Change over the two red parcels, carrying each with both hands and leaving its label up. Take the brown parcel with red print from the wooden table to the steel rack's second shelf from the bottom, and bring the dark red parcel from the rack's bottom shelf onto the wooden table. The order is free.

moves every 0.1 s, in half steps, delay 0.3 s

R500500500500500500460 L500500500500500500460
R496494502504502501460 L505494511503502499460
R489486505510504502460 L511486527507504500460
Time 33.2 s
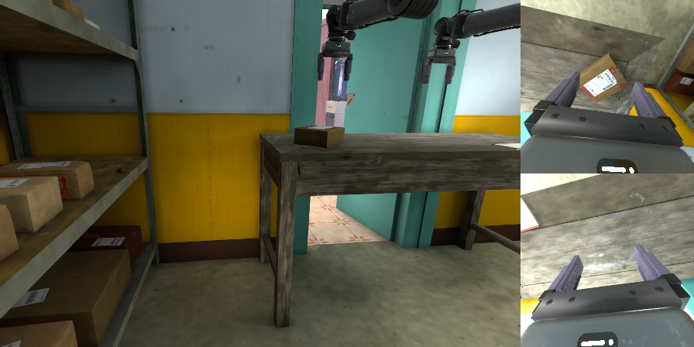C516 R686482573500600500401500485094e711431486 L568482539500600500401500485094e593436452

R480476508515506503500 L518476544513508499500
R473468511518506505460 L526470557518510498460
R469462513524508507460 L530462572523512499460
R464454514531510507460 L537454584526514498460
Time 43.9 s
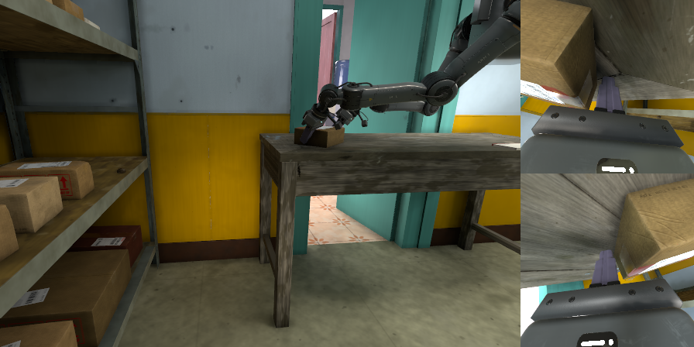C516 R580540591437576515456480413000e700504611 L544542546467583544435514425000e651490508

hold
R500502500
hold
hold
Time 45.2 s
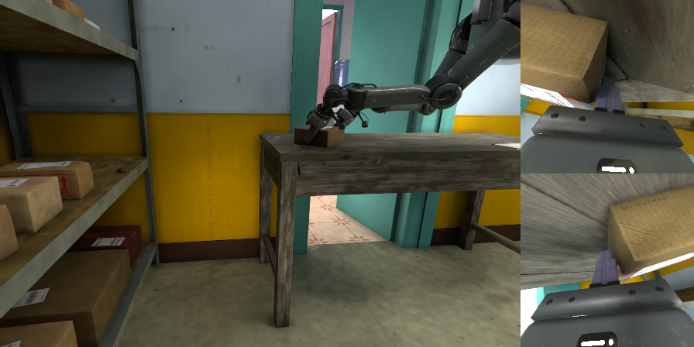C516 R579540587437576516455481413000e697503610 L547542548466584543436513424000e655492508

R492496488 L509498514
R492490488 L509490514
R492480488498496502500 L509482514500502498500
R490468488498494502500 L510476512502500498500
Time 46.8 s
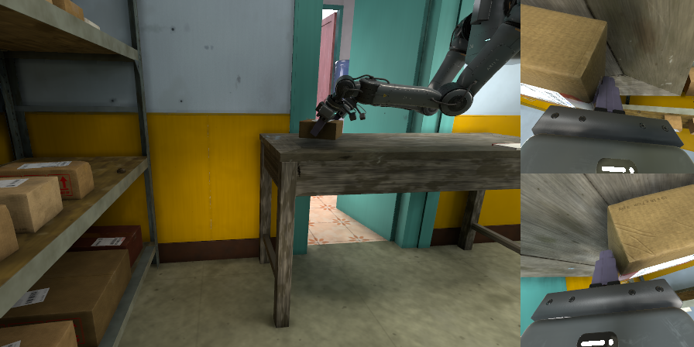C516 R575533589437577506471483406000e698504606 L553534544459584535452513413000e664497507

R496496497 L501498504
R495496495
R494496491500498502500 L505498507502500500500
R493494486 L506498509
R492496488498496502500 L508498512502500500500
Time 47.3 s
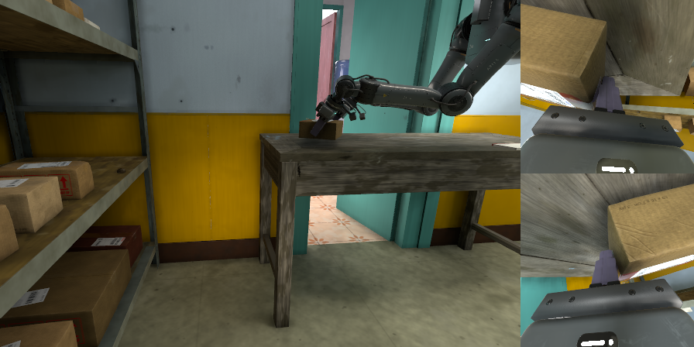C516 R575533589437577505471483406000e698503606 L553534544459584535452513413000e664497507

R490494488498494502500 L509496514502498500500
R488492487498490502500 L512494513502496500500
R486490487498486502500 L514494509502494500500
R484492487498484502500 L519494508502490500500
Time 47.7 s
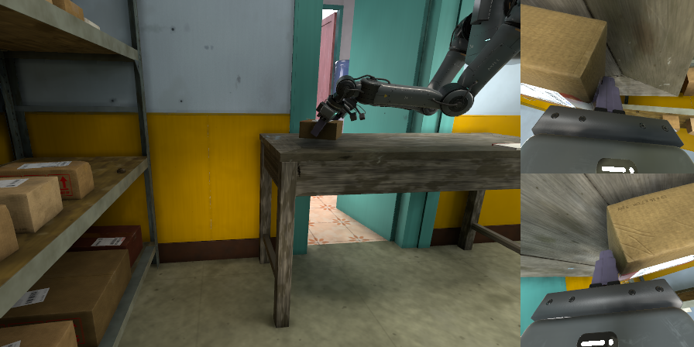C516 R575533589437577505472483406000e697503606 L553534543458584534454513412000e665498506

R482490486498482502500 L523492507502486500500
R483488484498480502500 L525492507502484500500
R479488483498476502500 L527492508502482500500
R479488483498474502500 L529490506502480500500
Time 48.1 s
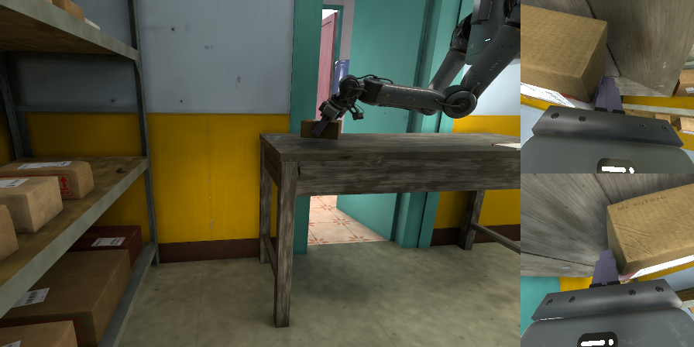C516 R573532589437577500480483404000e696503603 L556533542455584530462512408000e668500504

R477488483498472502500 L529488508502480500500
R477488481498472502500 L529490510502482500500
R480490479496476501500 L527490510502482500500
R482492478496478501500 L524492511504484501500
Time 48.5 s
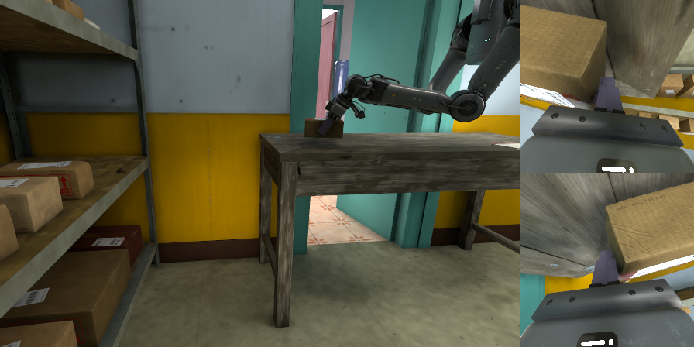C516 R570531589438577490496483402000e692502599 L561532540450584522478512403000e671503497

R484490478498480502500 L522492513504488501500
R488490479498484502500 L518492514502492500500
R490492480498486502500 L513492515502494500500
R490494480498488502500 L513492515502494500500
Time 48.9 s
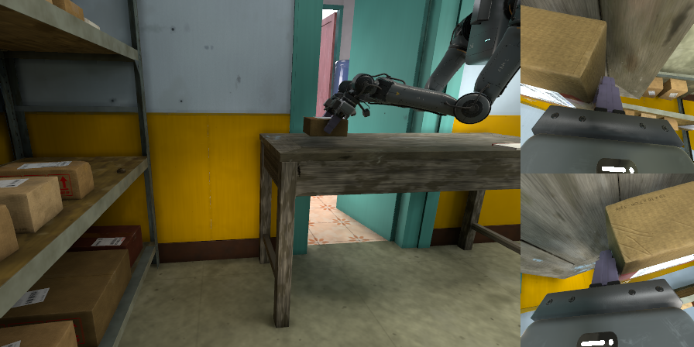C516 R566530589440577479512483402000e686499597 L566531539447584514494512401000e671505490

R492496480496490501500 L513492515502496500500
hold
R498496481498496502500 L505494515502502500500
hold
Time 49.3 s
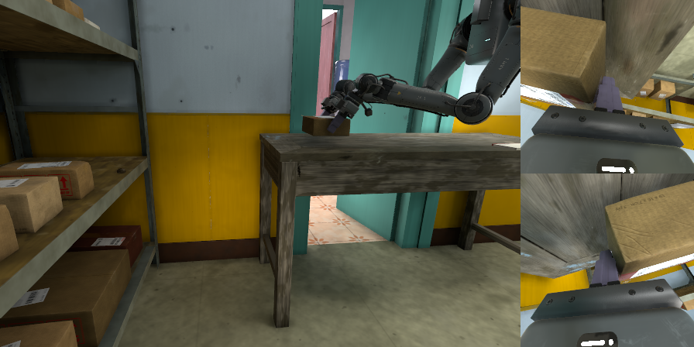C516 R565529588442577475519483403000e683497597 L568530538447584510501512401000e669504487

hold
hold
B503501500
B506503500
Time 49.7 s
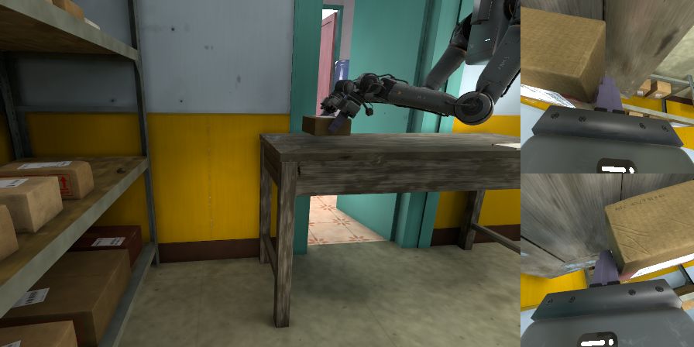C516 R565529588442577474521483404000e683497597 L569530538446584508503512401000e668504485

B510505500
B515506500
R494496480 L499494516 B519507500
B522509500
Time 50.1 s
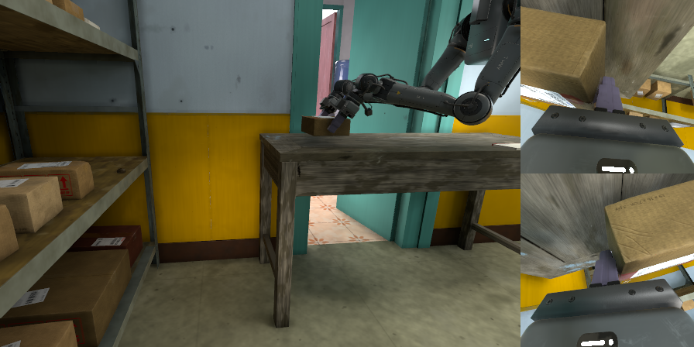C516 R563529588442577474521483404000e681497597 L568530538446584508503512401000e666504485

B526511500
B530513500
B533514500
B537515500
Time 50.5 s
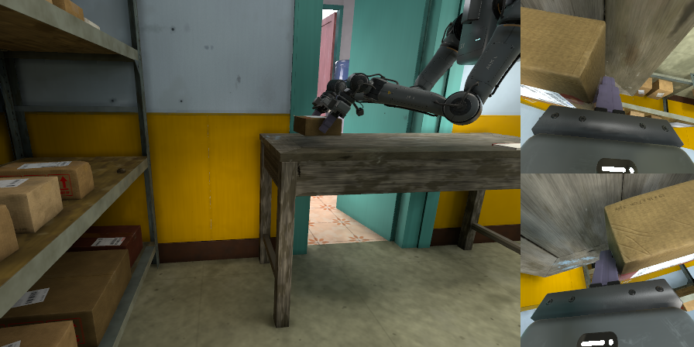C516 R553529587442577474521483404000e673497595 L558530537446584508503512401000e658504484

B540516500
B543518500
B546519500
B549521500
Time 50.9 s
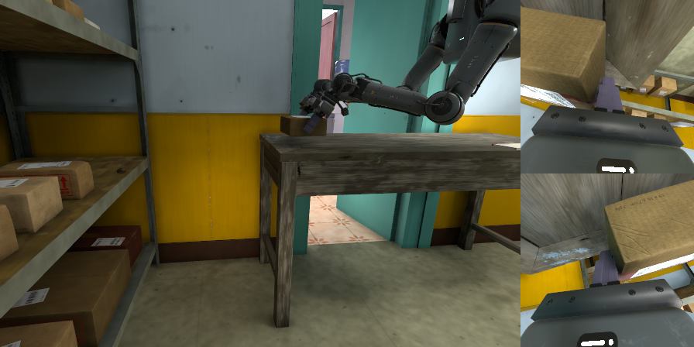C516 R534529584442577474521483404000e652497593 L539530534446584508503512401000e638504481

B552522500
B554522500
B556523500
B559525500
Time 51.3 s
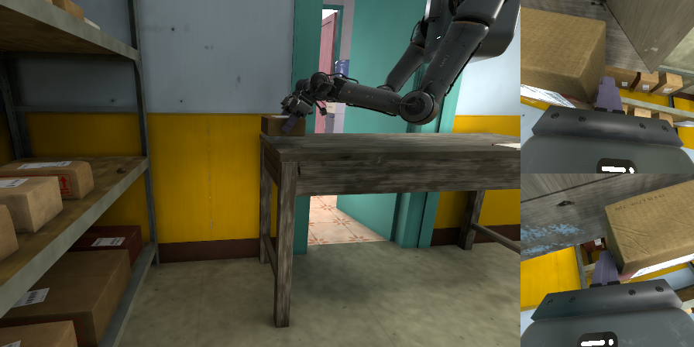C516 R514529581442577474521483404000e636497590 L519530531446584508503512401000e621504479

B561526500
B563526500
B564526500
R497496483 B565527500
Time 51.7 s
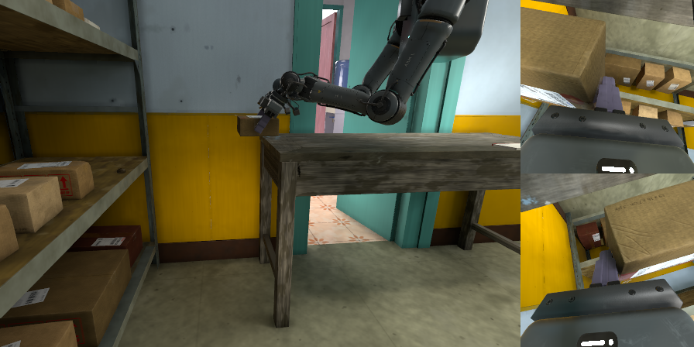C516 R483529577442577474521483404000e602497585 L488530527446584508503512401000e587504474

B567528500
B568528500
B568528500
B568529500
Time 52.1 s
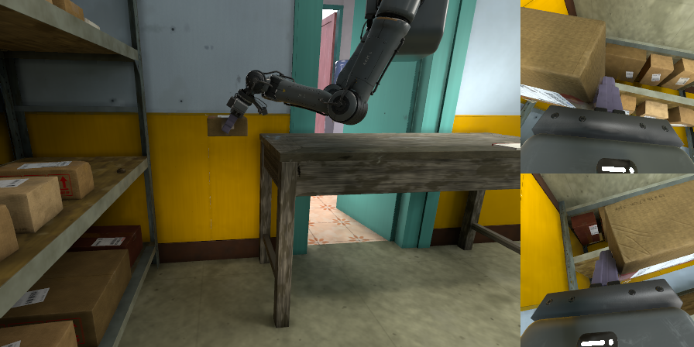C516 R457529573442577474521483404000e579497582 L461530523446584508503512401000e564504471

B569529500
B569529500
B568528500
B568528500
